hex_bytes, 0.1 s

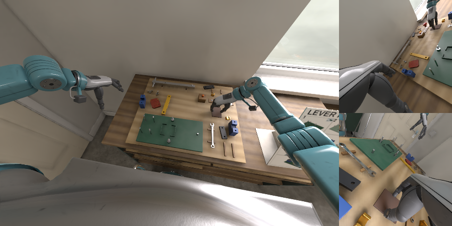R 277 555 369, 0 100 0, -99 0 16, 25, tips 15 16 124, 16 69 125, 6 44 67. L -257 390 327, 0 100 0, -50 0 -87, 96, tips 15 12 123, 21 -106 124, 4 -106 125. Base. Camera 588, 0 85 53, 100 0 0

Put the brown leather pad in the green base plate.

8037FF76F800800800E388008008008008008008008007EF800800800800800800000800800800800800800800800800800800800
